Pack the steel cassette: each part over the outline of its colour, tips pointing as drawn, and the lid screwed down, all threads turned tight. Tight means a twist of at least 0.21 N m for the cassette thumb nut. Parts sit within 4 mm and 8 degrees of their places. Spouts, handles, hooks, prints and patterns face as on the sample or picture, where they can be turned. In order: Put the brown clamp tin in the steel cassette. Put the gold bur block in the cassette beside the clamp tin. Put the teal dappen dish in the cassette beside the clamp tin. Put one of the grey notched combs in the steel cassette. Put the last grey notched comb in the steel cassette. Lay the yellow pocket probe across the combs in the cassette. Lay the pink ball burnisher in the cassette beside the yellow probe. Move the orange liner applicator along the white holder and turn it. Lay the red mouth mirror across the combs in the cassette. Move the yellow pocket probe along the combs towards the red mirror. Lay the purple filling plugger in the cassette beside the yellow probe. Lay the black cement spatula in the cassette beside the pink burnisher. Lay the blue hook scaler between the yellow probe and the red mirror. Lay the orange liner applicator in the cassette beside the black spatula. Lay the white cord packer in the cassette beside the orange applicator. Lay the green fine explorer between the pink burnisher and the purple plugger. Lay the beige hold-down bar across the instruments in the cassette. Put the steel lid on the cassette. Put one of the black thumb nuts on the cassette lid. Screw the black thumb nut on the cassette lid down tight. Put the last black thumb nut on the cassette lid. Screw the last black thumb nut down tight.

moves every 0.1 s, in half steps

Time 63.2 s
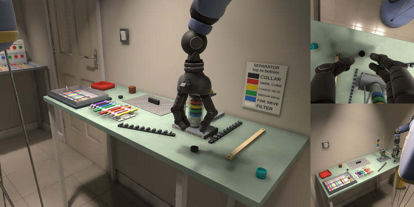C518 R535574430504600497418505558040t500468677i515530678m485531678e541437340

R586498418502498500500e450498409
R586500420502498502500e454500422
R588502420502496502500e459498436
R586510420e469496455
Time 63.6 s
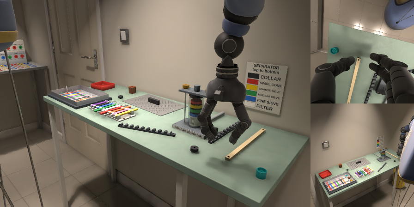C518 R554574413502600499417503556040t500468677i515530678m485531678e530436322

R584516421500498502500e476496464
R577520429502498502500e484500478
R568522438502498500500e491506489
R549518453500498500500
